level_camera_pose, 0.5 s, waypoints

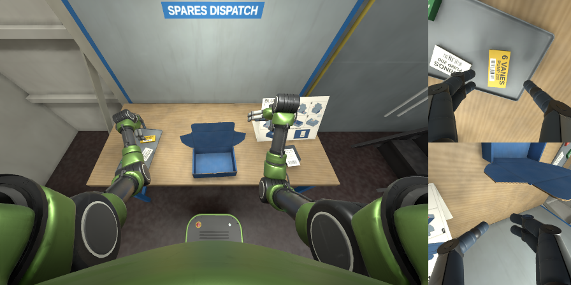R 211 581 510, -53 75 39, -85 -48 -23, 37, tips 0 -28 145, 12 26 146, -12 26 146. L -474 782 563, 0 100 0, -15 0 99, 83, tips 0 51 146, 12 -49 147, -12 -49 147. Base. Head 0 58. Camera 1668, 0 85 53, 100 0 0
R553645377447575539415452477037t500500500i500500500m500500500 L382695391500600500485500599083t500500500i500500500m500500500 B500500500 E500500

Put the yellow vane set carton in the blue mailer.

Ri500499500 L382707390500600500485500599074t500495500i500506500m500506500
